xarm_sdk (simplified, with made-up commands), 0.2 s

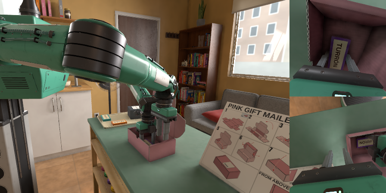R 601 -169 145, -2 -2 -100, -43 90 -1, 34. L 558 -9 23, 0 0 -100, 90 43 0, 56. Base. Camera 476 -792 436, 8 98 -21, 100 -8 1
right.set_servo_cartesian([601.2, -168.7, 145.0, -179.6, -1.2, -154.7])
right.set_gripper_position(263)
left.set_servo_cartesian([558.4, -9.1, 23.1, 180.0, -0.2, 115.2])
left.set_gripper_position(435)
base.move(0.0, 0.0, 0.0)

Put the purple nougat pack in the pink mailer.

right.set_servo_cartesian([601.3, -168.8, 145.3, -179.6, -1.2, -154.7])
left.set_servo_cartesian([558.3, -7.7, 23.3, 179.9, -0.2, 115.2])
left.set_gripper_position(407)
base.move(0.0, 0.1, 0.0)
